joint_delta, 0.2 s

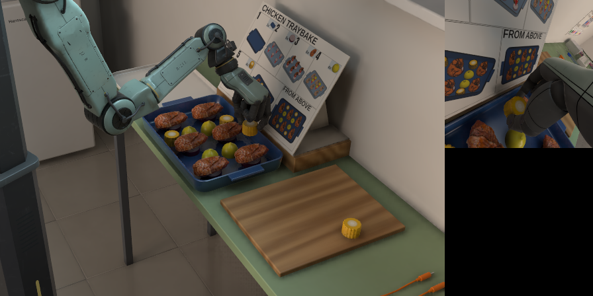R joints 7 15 97 -36 -99 64, 586 -175 941, 0 -1 -100, 15 -99 1, 22, tips 19 29 148, 20 85 150, 8 54 76, -14 51 67. Torso joints 745. Base. Camera -662 -1079 1900, 64 52 -56, 64 -77 2

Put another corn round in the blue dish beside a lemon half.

R501501500503499498485t502509499i501492498m500500500r500500500 B500500500
